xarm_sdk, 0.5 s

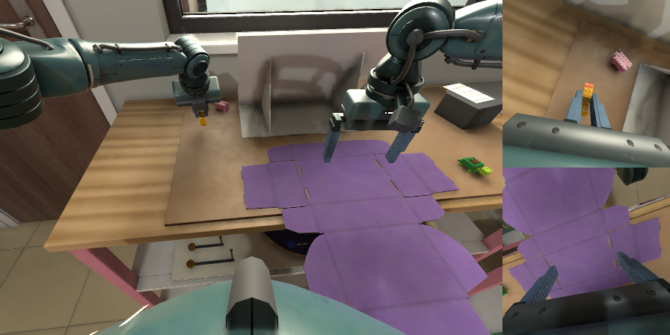R 423 -204 144, 0 0 -100, 1 100 0, 110. L 685 147 73, 45 11 -89, 23 -97 0, 15. Base. Head 0 46. Camera 111 0 431, 70 0 -72, 0 -100 0
right.set_servo_cartesian([422.6, -203.9, 144.1, -179.9, 0.0, 179.7])
right.set_gripper_position(850)
left.set_servo_cartesian([684.6, 147.5, 72.8, 179.9, -27.3, 13.5])
left.set_gripper_position(119)
base.move(0.0, 0.0, 0.0)
head.move(0.1, 45.7)

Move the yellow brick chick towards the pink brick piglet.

right.set_servo_cartesian([422.2, -203.7, 144.3, -179.9, 0.0, 179.7])
left.set_servo_cartesian([686.7, 147.7, 46.0, 179.9, -27.6, 13.5])
left.set_gripper_position(219)
base.move(-0.2, -0.2, 0.0)
head.move(0.3, 45.6)
